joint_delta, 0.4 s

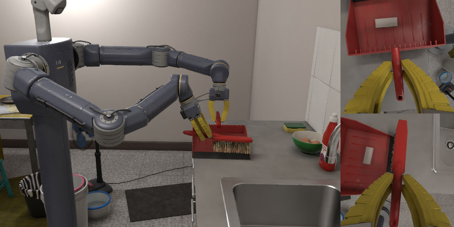R joints 69 22 -64 90 81 -108 -95, 745 -96 104, 47 5 -88, 11 -99 0, 19. L joints 89 20 -97 51 -103 91 -83, 781 162 81, 2 -22 -98, -100 -10 0, 20. Camera 825 -1392 631, -17 93 -32, 98 17 0

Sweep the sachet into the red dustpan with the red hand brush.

R491504527376446607340483 L452506546441546460436483
